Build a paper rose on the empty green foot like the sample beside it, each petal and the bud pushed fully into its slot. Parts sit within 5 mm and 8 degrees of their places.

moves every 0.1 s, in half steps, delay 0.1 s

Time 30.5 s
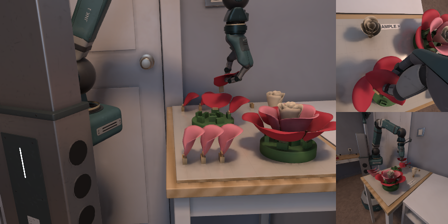C517 R542547486464580548548560436000t515537623i521550625m505549624e461459478

R468526398500544500500
R472534413500534500500
R479540432500524500500
R486540458500514500500
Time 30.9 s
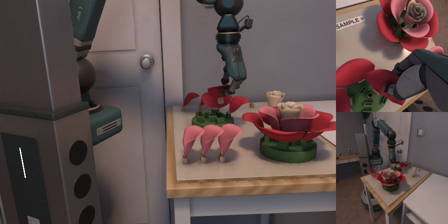C517 R537552468480580557527560425000t515537623i521550625m505549624e456457472

R493536479
R497522492
hold
hold
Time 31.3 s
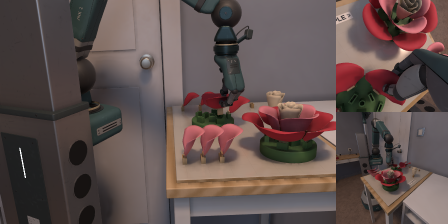C517 R535558463482580557524560424000t515537623i521550625m505549624e457458470

hold
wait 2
R502508500500496500500t501508498i499497499m500496498
R504514501500490500500
R502516500
